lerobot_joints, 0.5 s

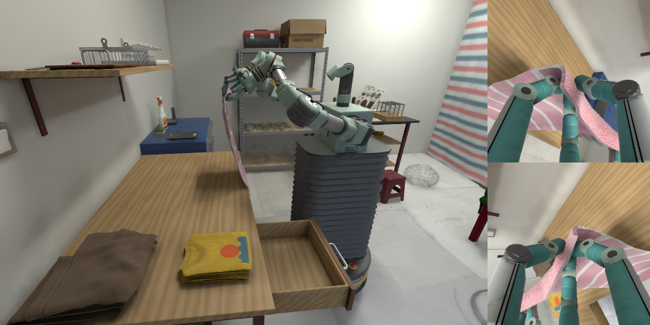R joints 110 20 -61 90 101 -120 -86, 622 -67 1237, 81 12 -58, -57 -8 -82, 1, tips 0 -12 146, 6 4 144, -5 4 144. L joints 111 26 -64 94 102 -116 -88, 621 109 1228, 81 -11 -58, 57 -8 82, 1, tips 0 16 144, 5 -1 142, -4 0 140. Torso joints 251. Base. Camera 648 1193 1379, -8 -92 -39, -100 10 -1
{"right_j1.pos": 110.2, "right_j2.pos": 19.6, "right_j3.pos": -61.1, "right_j4.pos": 89.6, "right_j5.pos": 101.4, "right_j6.pos": -120.1, "right_j7.pos": -85.6, "right_grip.pos": 1, "right_thumb_x.pos": 0.0, "right_thumb_y.pos": -12.2, "right_thumb_z.pos": 145.5, "right_index_x.pos": 5.5, "right_index_y.pos": 4.0, "right_index_z.pos": 143.6, "right_middle_x.pos": -5.3, "right_middle_y.pos": 3.8, "right_middle_z.pos": 144.0, "left_j1.pos": 111.0, "left_j2.pos": 26.4, "left_j3.pos": -64.4, "left_j4.pos": 93.7, "left_j5.pos": 102.1, "left_j6.pos": -115.8, "left_j7.pos": -87.7, "left_grip.pos": 1, "left_thumb_x.pos": 0.0, "left_thumb_y.pos": 15.7, "left_thumb_z.pos": 143.9, "left_index_x.pos": 5.3, "left_index_y.pos": -1.2, "left_index_z.pos": 142.1, "left_middle_x.pos": -4.4, "left_middle_y.pos": 0.0, "left_middle_z.pos": 140.3, "t1.pos": 250.9, "forward.pos": 0.0, "left.pos": 0.0, "turn_left.pos": 0.0}

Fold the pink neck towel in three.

{"right_j1.pos": 105.5, "right_j2.pos": 16.7, "right_j3.pos": -58.1, "right_j4.pos": 82.7, "right_j5.pos": 92.6, "right_j6.pos": -116.1, "right_j7.pos": -93.8, "right_grip.pos": 0, "right_thumb_x.pos": 0.0, "right_thumb_y.pos": -3.0, "right_thumb_z.pos": 141.0, "right_index_x.pos": -2.7, "right_index_y.pos": -1.6, "right_index_z.pos": 138.2, "right_middle_x.pos": 3.9, "right_middle_y.pos": -2.8, "right_middle_z.pos": 137.4, "left_j1.pos": 106.9, "left_j2.pos": 23.8, "left_j3.pos": -62.6, "left_j4.pos": 86.5, "left_j5.pos": 94.6, "left_j6.pos": -111.1, "left_j7.pos": -96.0, "left_grip.pos": 7, "left_thumb_x.pos": 0.0, "left_thumb_y.pos": -3.2, "left_thumb_z.pos": 132.9, "left_index_x.pos": -16.2, "left_index_y.pos": 9.3, "left_index_z.pos": 125.1, "left_middle_x.pos": 15.0, "left_middle_y.pos": 8.8, "left_middle_z.pos": 126.4, "t1.pos": 251.5, "forward.pos": 0.0, "left.pos": 0.0, "turn_left.pos": 0.0}
